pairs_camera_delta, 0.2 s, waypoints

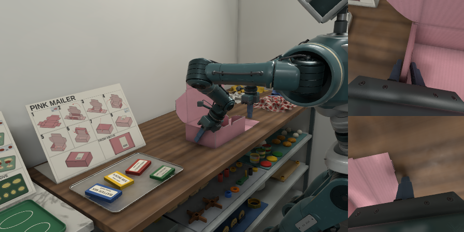R 405 -4 1655, 5 95 32, 67 -27 69, 0. L 111 99 1357, -47 75 47, 65 -7 75, 24. Base. Camera 1340, -4 -95 -32

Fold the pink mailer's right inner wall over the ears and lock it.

R: position x=-1 y=+10 z=+3 rotation rx=+0.0 ry=-0.2 rz=-0.1 grip=+1 | L: position x=+0 y=+7 z=+3 rotation rx=+0.2 ry=-0.5 rz=+0.7 grip=-1
